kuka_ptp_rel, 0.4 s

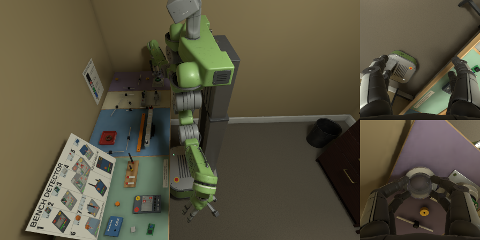R joints 70 0 62 45 129 135 -59, 237 -641 30, 0 0 -100, -47 88 0, 43, tips 18 -29 146, 18 29 146, -18 29 146, -18 -29 146. L joints 93 -37 96 57 113 156 -132, 63 549 104, 0 0 -100, 88 47 0, 126, tips 18 74 147, 18 -74 147, -18 -74 147, -18 74 147. Torso joints 660. Base. Camera 171 799 974, -6 -66 -74, -99 11 -1

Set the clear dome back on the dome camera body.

R: PTP_REL {A1 0.07, A2 -0.40, A3 3.88, A4 -1.51, A5 -2.67, A6 3.72, A7 -2.99}
R: GRIP(26.5)
R: SET_thumb({thumb_x 0.2, thumb_y 4.0, thumb_z -1.1})
R: SET_index({index_x 0.0, index_y -5.5, index_z -1.7})
R: SET_middle({middle_x 0.0, middle_y -5.2, middle_z -1.2})
R: SET_ring({ring_x 0.0, ring_y 5.3, ring_z -1.3})
L: PTP_REL {A1 0.02, A2 0.10, A3 -0.07, A4 -0.07, A5 0.03, A6 -0.02, A7 0.00}
